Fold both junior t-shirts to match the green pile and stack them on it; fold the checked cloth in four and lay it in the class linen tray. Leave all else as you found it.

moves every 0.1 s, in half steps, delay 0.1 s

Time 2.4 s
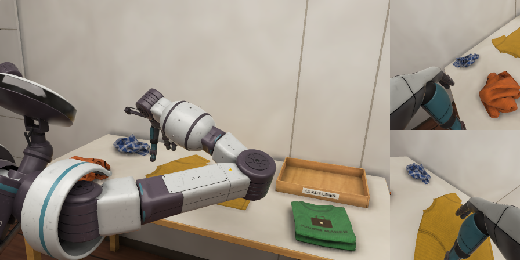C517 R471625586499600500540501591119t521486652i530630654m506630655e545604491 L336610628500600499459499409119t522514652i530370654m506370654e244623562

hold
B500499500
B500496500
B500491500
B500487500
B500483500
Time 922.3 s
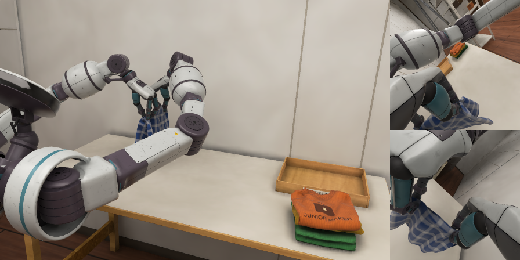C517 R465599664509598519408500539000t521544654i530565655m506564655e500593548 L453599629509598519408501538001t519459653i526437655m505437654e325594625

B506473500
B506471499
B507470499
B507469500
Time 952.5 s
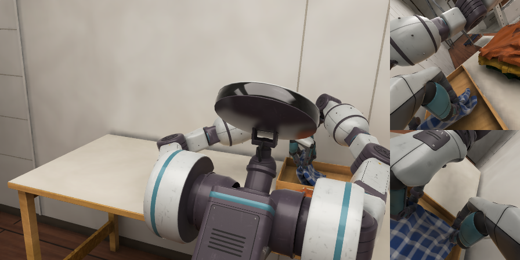C517 R630641639518598508407514535000t521544654i530565655m506564655e650607522 L620641603517598507407513535001t519459653i525437655m505437654e483622587

R502456499505498507500 L502458499506500504500
R502460499504500505500 L502458499507500506500
R502458499504500505500 L500456500505498507500
R499456498505498507500 L499456498505498507500
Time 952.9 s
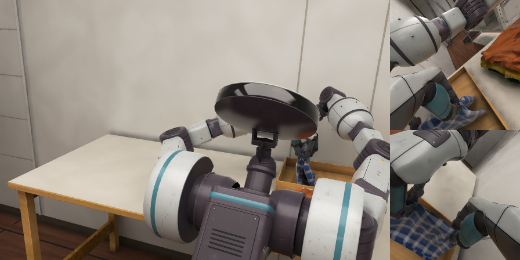C517 R630632639513598511407509535000t521544654i530565655m506564655e652603521 L620632603513599511407508535001t519459653i526438655m505437654e486616587

R497458499505498507500 L499458498505498507500
R496460501505498507500 L497460499504498505500e509464501
R496470501504500505500 L496468501504500505500e502468499
R496478501503500503500 L496476501503500503500
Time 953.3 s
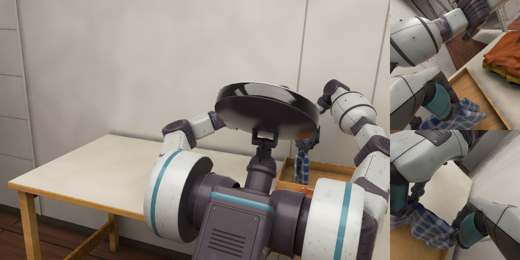C517 R629623639508599515406503534000t521544654i530565655m506564655e652600520 L619623603509599515406503534001t519459653i526438654m505437654e488608588

R498488501 L500488500
hold
hold
hold
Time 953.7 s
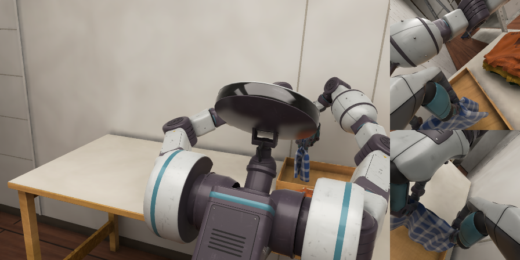C517 R629621639507598516406501534000t521544654i530565655m506564655e652599520 L619620603508598516406502534001t519459653i526438654m505437654e489605587

hold
hold
hold
hold
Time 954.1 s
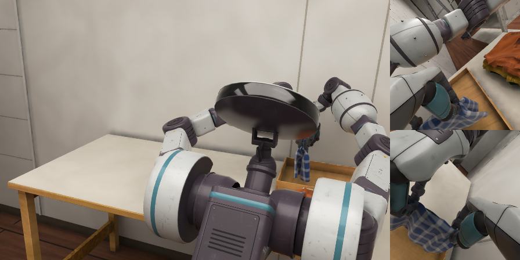C517 R629620639507598516406501534000t521544654i530565655m506564655e652599520 L619620603508598516406502534001t519459653i526438654m505437654e489605588

hold
hold
hold
hold
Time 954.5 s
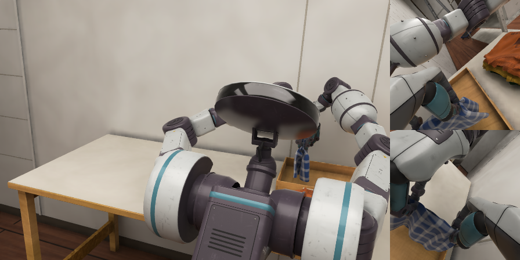C517 R629621639507598516406501534000t521544654i530565655m506564655e652599520 L619620603508598516406502534001t519459653i526438654m505437654e489606588

hold
hold
hold
hold
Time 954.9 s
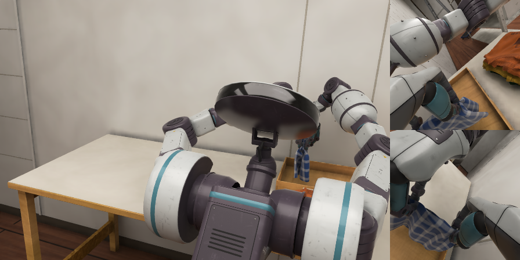C517 R629621639507598516406501534000t521544654i530565655m506564655e652599520 L619620603508598516406502534001t519459653i526438654m505437654e489606588

hold
R500504500 L500504500
R502508499 L500510500
R502514499 L500514500
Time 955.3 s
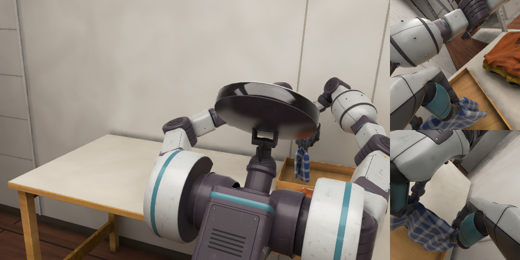C517 R629621639507598516406502534000t521544654i530565655m506564655e652599520 L619621603508598516406502534001t519459653i526438654m505437654e489606587

R502518499 L500516500
R504520499 L502520499501500502500
R506522498 L506522498
R513522495499498503500 L513522495499500503500
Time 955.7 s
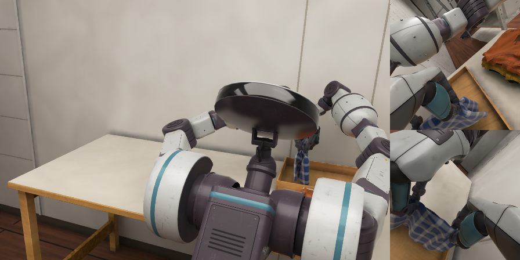C517 R629625639507598516406502534000t521544654i530565655m506564655e653602520 L619625603507598516406501534001t519459653i526438654m505437654e489608588

R521522494 L519522493500498504500
R527518491500500504500 L525518492500498504500
R526512490 L526512490
R526508490499500503500 L528508489501500502500
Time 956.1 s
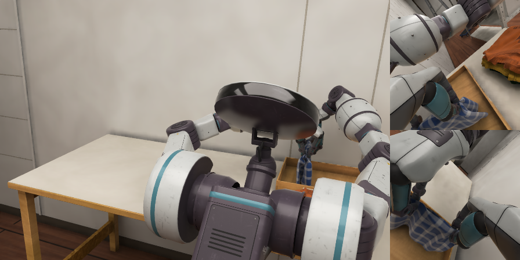C517 R634629637505599516406499533000t521544654i530565655m506564655e655605518 L624629602504599515406499533001t519459653i526438654m505437654e492609587

R527506491499498503500 L528504489501500504500
R529504491501500502500e514498488 L530504488e530488499
R530504490501500502500 L530506490501500502500
R530504488501500504500 L530506488501500502500
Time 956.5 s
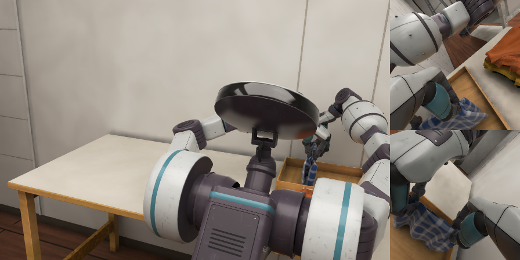C517 R640631635503599515406498533000t521544654i530565655m506564655e658606516 L630631600502599516406497533001t519459653i526438654m505437653e499608587

R526508490 L528506489
R529512491501500502500 L525510492501498502500
R527512491 L524512490501498504500
R525516492499498503500 L524514490
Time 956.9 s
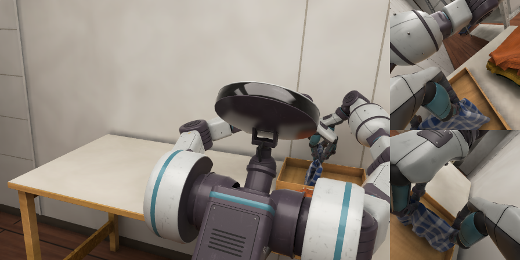C517 R646632633501599516406496533000t521544654i530565655m506564655e661607514 L636633597500599516406495532001t519459653i526438654m505437653e505607587

R525518492500498504500 L526516490501500502500
R523520493 L525518492499500503500
R522518491499500503500 L523520493499500503500
R522516491499500503500 L522518491500500504500e524498495
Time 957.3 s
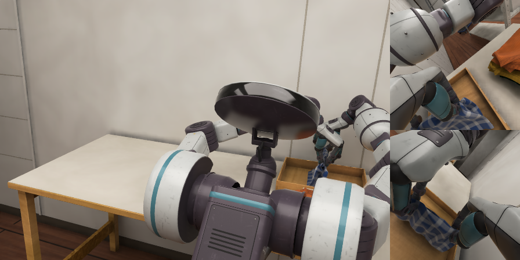C517 R651636631499599516405494532000t521544654i530565655m506564655e663610512 L641636596498599516406493532001t519459653i526438654m505437653e511608586

R525518492499500503500 L522518491e522496496
R523520493500500504500 L522518491501500502500
R521522494 L522520491501500504500
R521522494501500502500 L521520494
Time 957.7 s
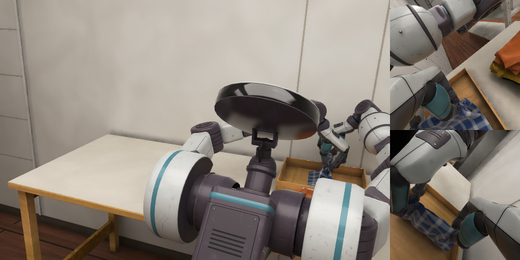C517 R656640630496599515406491532000t521544654i530565655m506564655e664612511 L646640594496599516406491532001t519459653i526438654m505437653e516608585

R520520492501500504500 L520520492501500502500
R520520492 L520522492501500504500
R520520492499498503500 L520522492500498504500
R521522494500498504500e501502497 L520522492
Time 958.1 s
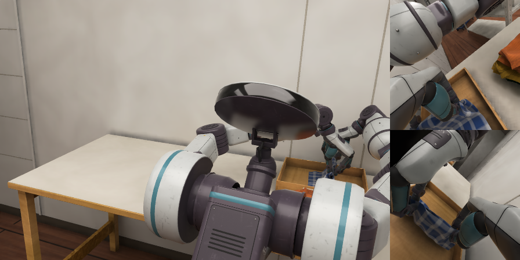C517 R660645628494599516406489532000t521544654i530565655m506564655e665615510 L650645592493598516406488532001t519459653i526438654m505437653e521609583

R521524494500500504500e503504497 L521522494501500502500
R521522494499500503500e499504498 L521522494501500504500
R519522493499500503500 L520522492500500504500
R519522493500500504500 L519522493
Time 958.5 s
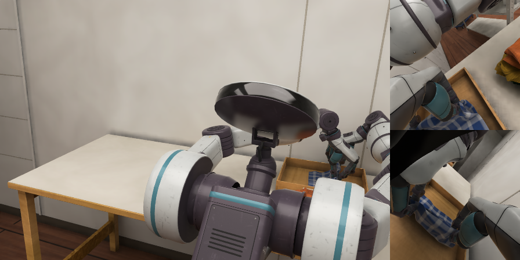C517 R665650626491598515406486532000t521544654i530566655m506564655e665616510 L655650591490598516406485532001t519459653i526438654m505437653e527611582

R521522494 L519522494499500503500
R517520495501500502500 L519520493501500504500
R515520494501500502500 L517518493
R515516494501500502500 L513516495501498502500
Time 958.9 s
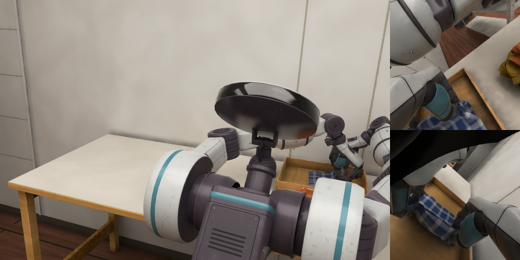C517 R669655625488598516406484532000t521544654i530566655m506564655e666617509 L659655589488598516407483532001t519459653i526438654m505437653e532612580

R512514497501500502500 L511514496501500502500
R508510499501500502500 L507510497501500502500
R506508498 L506508498
hold
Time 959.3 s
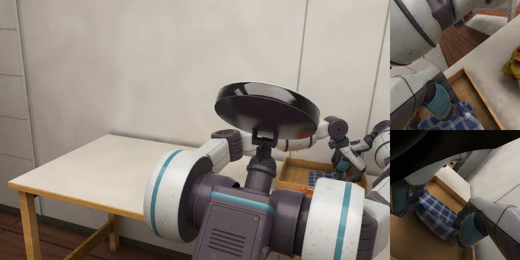C517 R671657624487598516407482531000t521544654i530566655m506564655e665619509 L661657589486598516407482531001t519459653i526438654m505437653e535613578

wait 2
R500500500
Li503516494
R502500499t502517494i500492496m500497497 L502500499t504483495i503509497m501500499
R502500499t500502498i500505499m500508499 Lt502496499i502494500m501490501
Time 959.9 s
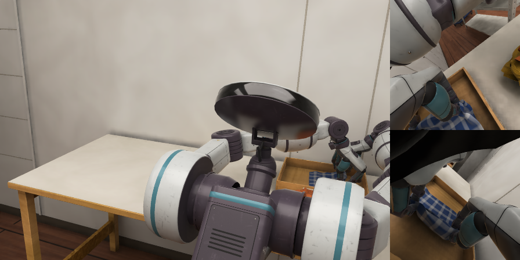C517 R671658624487598516407483531000t521544654i530566655m506564655e666619509 L661658588486598516407482531001t520459653i526438655m505437653e535613578

R502500499t500492500i500513500m500514500 L504500499499500498500t501504500i502484501m500485501
R502500499499500498500t500489500i500514500m500515500 L504500499t501506500i502481501m500484501
R504500499i500512501m500510500 L504500499499500498500t501508500i502483499
Rt500496500i500504500m500504500 Lt500504500i501494499m500496500
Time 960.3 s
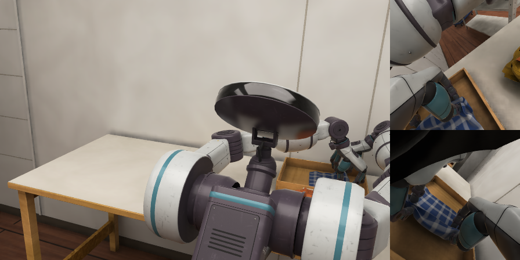C517 R672658624488598516407483532016t521540653i530576654m506577655e666619509 L662658588487598515407483531016t521461653i529425655m506423654e535614578

R504500499497500499500 L502500499499500498500t500501500e496496501
Rm500499500 L504500499
R502500499499500498500 L502500499499500498500
L502500499
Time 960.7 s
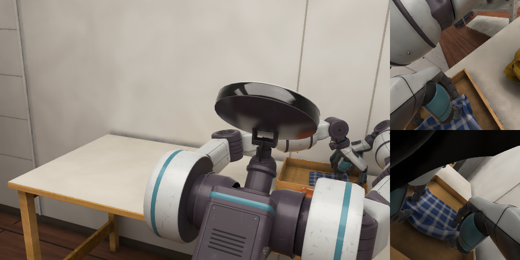C517 R672657624488598515406484532025t522535653i530581654m506581655e665618510 L662657588488598515406484531025t521465653i530419654m506419654e535613578

L502500499499500498500
hold
hold
hold
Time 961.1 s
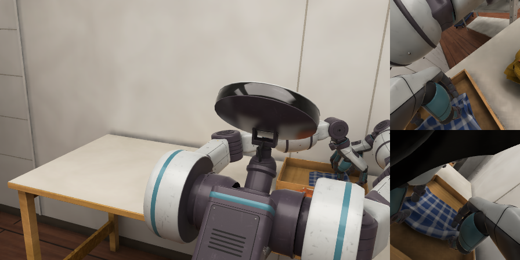C517 R673658624489598515406485532024t522535653i530581654m506580655e665618509 L663658588489598515406485531025t521464653i530419654m506419654e535614578

R506498498499500498500 L504498499499502498500
R511496496498500494500 L509494494499502496500
R514490492497500493500 L514490492497500493500
R516486491496500491500 L516486491498500490500i500501500
R517480493498500490500 L516482491498502490500
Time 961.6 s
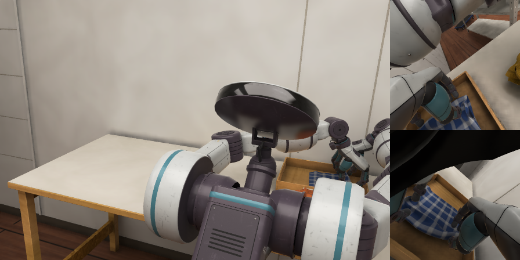C517 R675657623492599513406488532024t522535653i530580654m506580655e666617509 L665656587492599514406488532025t521464653i530419654m506419654e535614578

R515476494498502490500 L515476494499502492500
R511474496501502491500 L509474496501500491500
R503474497501500491500 L504474499501500491500
R497472499501500491500 L497474499501502491500
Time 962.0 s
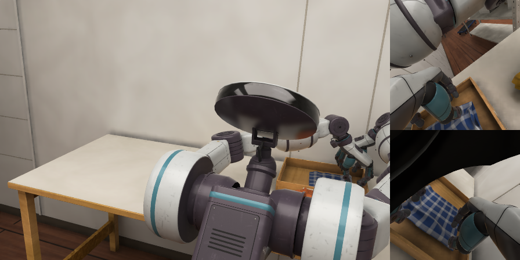C517 R678652621499599513406495533024t522535653i530580654m506580655e668614508 L668652585499599513406495533024t521464653i530420654m506419654e535614578

R494470502501502491500 L494472500501502491500e480492508
R493470503501502493500 L493470503501500493500
R492472501502500495500e508482493 L491470504502500495500
R490474502503500497500 L490474502
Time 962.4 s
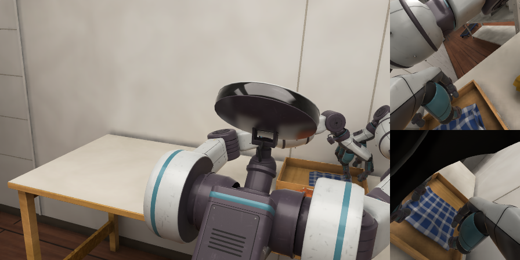C517 R678646622506599513406501533024t522535653i530580654m506580655e669611506 L667645586505599514406500534024t521464653i530420654m506419654e532613580

R490474502504500499500 L489476504503500497500
R487476505504500499500 L488478503
R485476506504500499500 L484476504504500499500
R481476506504500499500 L483476505504500499500
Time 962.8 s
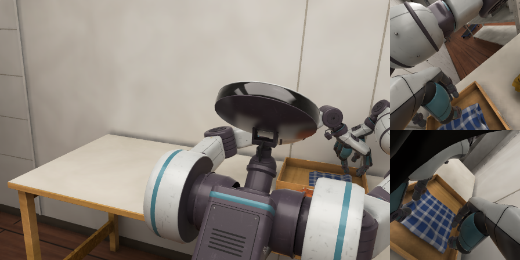C517 R676640622508598516406502534024t522535653i530580654m506580655e671609505 L665640586508598516406502534024t521464653i530420654m506419654e529611581

R483480505504500499500 L483478505504500499500
R486484503 L485484506
R491490504503500501500 L490490506502500499500
hold
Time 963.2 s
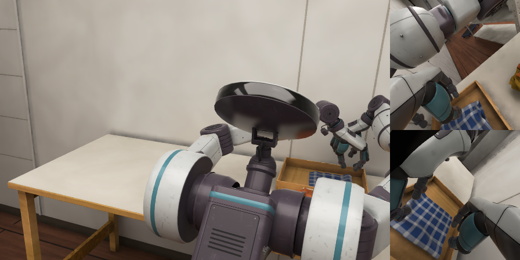C517 R672635623509598518406503534024t522535653i530580654m506580655e671608504 L661635588509598519406502534024t521464653i530420654m506419654e525609582

hold
hold
hold
R500492496t500498500i500502500m500502500 L496492500t500502500i500497500m500498500
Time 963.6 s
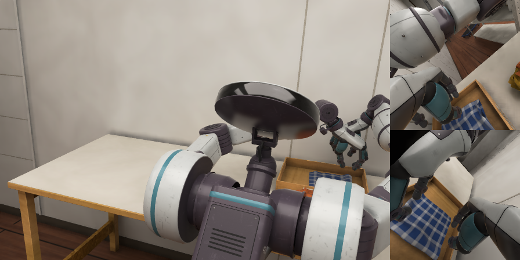C517 R671635624509598519406502534024t522535653i530580654m506580655e671608504 L661635588509598519406502534024t521464653i530420654m506419654e524609582

R503484490500502500500t500495500i500505500m500506500 L489484500499498503500t500506500i500494500m500495500
R503472486500504500500t500491500i500509500m500509500 L483472500t500509500i500491500m500491500e491476504
R506466483501506502500t500489500i500510500m500511500 L478466500499496503500t500511500i500489500m500489500
R506458476501508502500t500489500i500511500m500511500 L470458501497494503500t500511500i500489500m500489500
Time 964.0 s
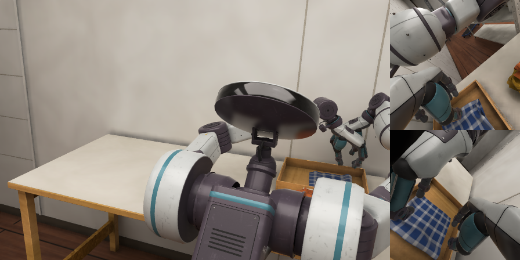C517 R672632622509598519406502535034t521531653i530585654m506585655e673607502 L659632588508598519406501533034t521469653i530415654m506415654e523607583

R506454472501510502500t500489500i500511500m500511500e528482467 L466454501497494503500t500512500i500489500m500489500
R504454468501510502500t500489500i500511500m500511500 L463454500496492501500t500512500i500489500m500489500
R506456465501510502500t500488500i500511500m500511500 L459456499496490501500t500512500i500489500m500489500
R505462464501512502500t500488500i500511500m500511500 L457462500496490501500t500511500i500489500m500489500
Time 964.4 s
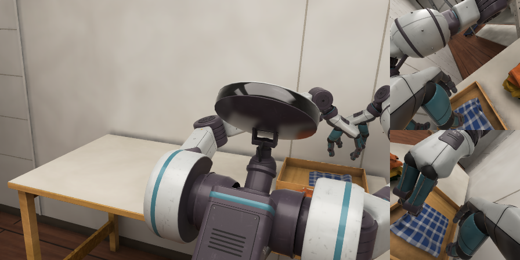C517 R673622616509598519409501541061t521518653i530599655m505599655e678604496 L652622588506598517404500528062t521483653i530401654m506400655e518601584

R505466464498514501500t500488500i500511500m500511500 L454464499497490503500t500511500i500489500m500489500
R505468459498516501500t500488500i500511500m500511500 L452466498497488503500t500511500i500489500m500489500e459472506
R503466458499516503500t500489500i500511500m500511500 L449466497498486501500t500512500i499489500m500489500
R504468455497518503500t500489500i500510500m500511500 L445468496498486501500t500512500i499489500m500489500
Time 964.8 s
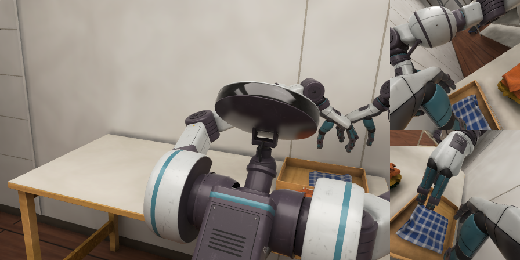C517 R674614608511598517414501551090t521503653i530613655m505613655e685603487 L642614587503599516402500520090t521497653i530387654m506387655e509597585

R504470455497518503500t500489499i500511500m500511500 L445470496496484501500t500511499i500493501m500489500
R503472454497520503500t500491498i500508499m500510499 L445472496496482501500t501509498i500495500m500490499
R501472450495520504500i500506499m500507500e525488449 L444474495496482501500i500495499m500494500
R501474448495520504500 L442474495498482501500e446478500
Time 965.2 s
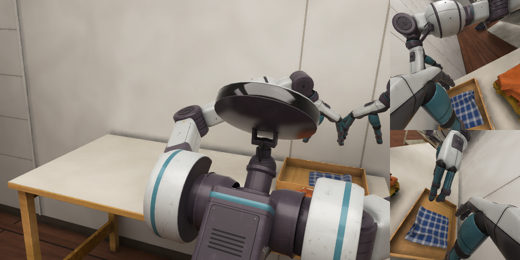C517 R675608598512598514422500563117t521489653i530627654m505627655e690602477 L630607586501599514400500508117t521511653i530374655m505373655e498593586

R499474449495520504500 L441474493497482499500t500501500
R497478449496520506500 L443476493496482500500
R497480449496520506500 L443482493496480501500
R495482450495520504500 L447480491496480501500
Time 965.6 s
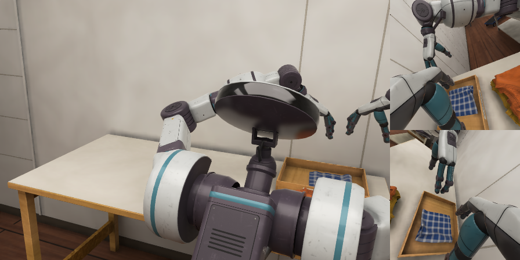C517 R674602586510599509433500574119t521487651i530630653m505631655e695600467 L617602585500599512400501494119t521514652i530371654m505370655e486590586

R492480449497518503500 L449480490496482500500
R490480448498518505500 L448480489496482500500e458482493
R490482448496518506500 L448482489496482501500e456480492
R489482446496518506500 L452482487496484500500
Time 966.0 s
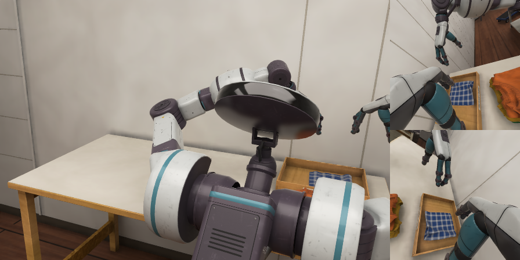C517 R673598575509599506444500583119t521487651i530630654m505631655e699600457 L605598582499600509402501479119t521514652i530371654m505370655e476587585

R487484445498518505500 L451486485494484500500
R485486446498518505500 L451486485494482500500
R484488444496518506500e510490449 L452486483496482500500
R483488442496518506500 L452486483495482498500
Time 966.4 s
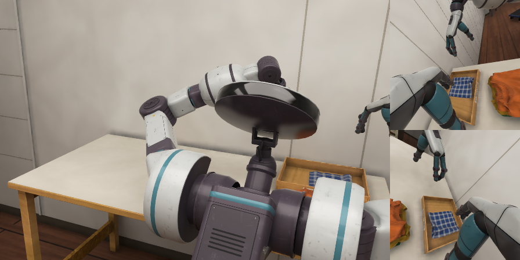C517 R670594563506600503456500590119t521487651i530630654m505631655e701599446 L594594579498600506406500466119t521514652i530371654m505370655e467585583

R484488444498516505500 L455488484493482499500
R484490450498514505500 L462490485493484499500e465486488
R487494458498512505500 L469494487496488500500e472488490
R490496470498510505500 L477496490497492499500
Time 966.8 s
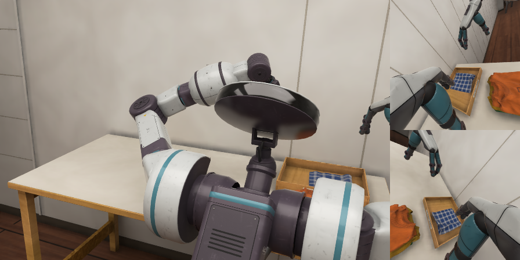C517 R666592551502600501468500595119t521487651i530630654m505631655e703597435 L585592575500600501411500454119t521514652i530371654m505370655e458583581

R492500480 L484498493497494499500
R496498491498502501500 L493498499498496501500
L497500499
hold
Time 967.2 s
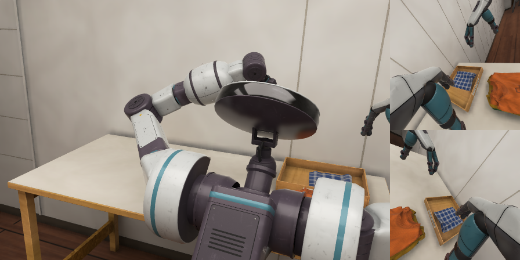C517 R665591546500600500473500596119t521487651i530630654m505631655e704598431 L581591573500600500414500450119t521514652i530371654m505370655e455583580

hold
hold
hold
hold
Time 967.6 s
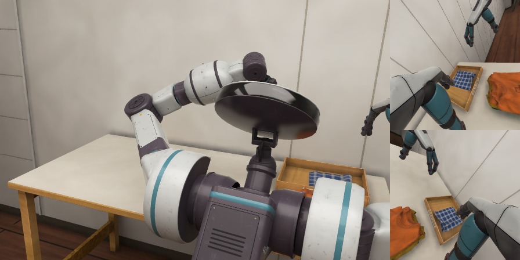C517 R665591546500600500473501596119t521487651i530630654m505631655e704597432 L581591573500600500414500450119t521514652i530371654m505370655e455583580

hold
hold
hold
hold
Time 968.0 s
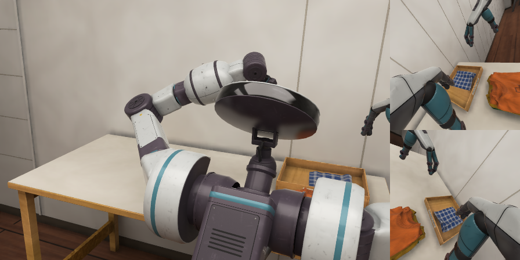C517 R665591546500600499473501596119t521487651i530630654m505631655e704597432 L581591573500600500414500450119t521514652i530371654m505370655e455583580

hold
hold
hold
hold
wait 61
done
